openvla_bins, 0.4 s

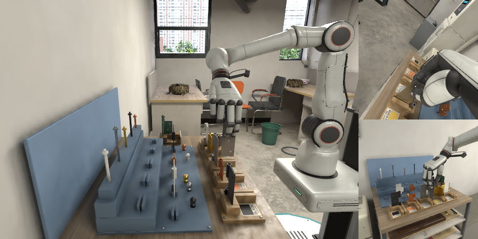R 180 42 762, 0 98 22, 3 22 -98, 0, tips 21 57 176, 33 76 178, 9 76 177, -14 60 80, -31 59 72. Base. Camera 359, 0 -96 -29

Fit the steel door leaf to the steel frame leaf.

128 136 130 127 128 128 0 128 128 128 128 128 128 128 128 128 128 128 128 128 128 128 128 128 128
